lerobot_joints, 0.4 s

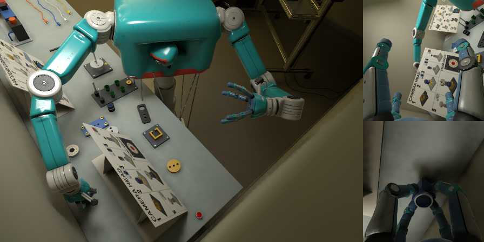R joints 73 52 -91 53 -77 68 -79, 573 -415 40, 0 1 -100, 3 -100 -1, 28, tips 0 -20 123, 21 0 122, 0 21 122, -20 0 122. L joints 46 29 -6 86 123 -89 18, 456 124 352, -28 -96 -7, -91 28 -30, 126, tips 0 73 123, 73 0 123, 0 -73 123, -73 0 123. Torso joints 508. Base. Camera 858 -170 920, -53 19 -83, 22 97 8
{"right_j1.pos": 73.0, "right_j2.pos": 51.9, "right_j3.pos": -90.6, "right_j4.pos": 52.6, "right_j5.pos": -77.4, "right_j6.pos": 67.8, "right_j7.pos": -79.0, "right_grip.pos": 22, "right_thumb_x.pos": 0.0, "right_thumb_y.pos": -20.4, "right_thumb_z.pos": 122.6, "right_index_x.pos": 20.6, "right_index_y.pos": 0.0, "right_index_z.pos": 122.1, "right_middle_x.pos": 0.0, "right_middle_y.pos": 20.5, "right_middle_z.pos": 122.1, "right_ring_x.pos": -20.2, "right_ring_y.pos": 0.0, "right_ring_z.pos": 122.0, "left_j1.pos": 46.3, "left_j2.pos": 29.5, "left_j3.pos": -6.4, "left_j4.pos": 85.9, "left_j5.pos": 122.8, "left_j6.pos": -88.8, "left_j7.pos": 18.4, "left_grip.pos": 100, "left_thumb_x.pos": 0.0, "left_thumb_y.pos": 72.7, "left_thumb_z.pos": 123.1, "left_index_x.pos": 72.8, "left_index_y.pos": 0.0, "left_index_z.pos": 123.1, "left_middle_x.pos": 0.0, "left_middle_y.pos": -72.8, "left_middle_z.pos": 123.1, "left_ring_x.pos": -72.8, "left_ring_y.pos": 0.0, "left_ring_z.pos": 123.1, "t1.pos": 508.0, "forward.pos": 0.0, "left.pos": 0.0, "turn_left.pos": 0.0}

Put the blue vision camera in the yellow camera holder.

{"right_j1.pos": 73.2, "right_j2.pos": 52.1, "right_j3.pos": -90.6, "right_j4.pos": 53.0, "right_j5.pos": -77.5, "right_j6.pos": 67.8, "right_j7.pos": -78.7, "right_grip.pos": 8, "right_thumb_x.pos": 0.0, "right_thumb_y.pos": -7.6, "right_thumb_z.pos": 117.0, "right_index_x.pos": 3.0, "right_index_y.pos": 0.0, "right_index_z.pos": 114.5, "right_middle_x.pos": 0.0, "right_middle_y.pos": 2.9, "right_middle_z.pos": 114.5, "right_ring_x.pos": -2.6, "right_ring_y.pos": 0.0, "right_ring_z.pos": 114.2, "left_j1.pos": 46.3, "left_j2.pos": 29.5, "left_j3.pos": -6.4, "left_j4.pos": 85.9, "left_j5.pos": 122.8, "left_j6.pos": -88.8, "left_j7.pos": 18.3, "left_grip.pos": 100, "left_thumb_x.pos": 0.0, "left_thumb_y.pos": 72.7, "left_thumb_z.pos": 123.1, "left_index_x.pos": 72.8, "left_index_y.pos": 0.0, "left_index_z.pos": 123.1, "left_middle_x.pos": 0.0, "left_middle_y.pos": -72.8, "left_middle_z.pos": 123.1, "left_ring_x.pos": -72.8, "left_ring_y.pos": 0.0, "left_ring_z.pos": 123.1, "t1.pos": 508.1, "forward.pos": 0.0, "left.pos": 0.0, "turn_left.pos": 0.0}
